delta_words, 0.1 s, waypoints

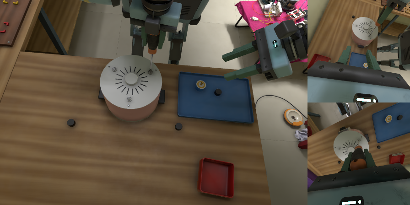R 28 439 371, 0 100 0, 98 0 -20, 32. L 216 406 279, -71 71 4, 6 1 100, 46. Base. Camera 730, 6 92 40, 100 -7 0

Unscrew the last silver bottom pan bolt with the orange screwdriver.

R up 1 near 1 cw 39 close 32 L right 0 tipaway 0 B500500500
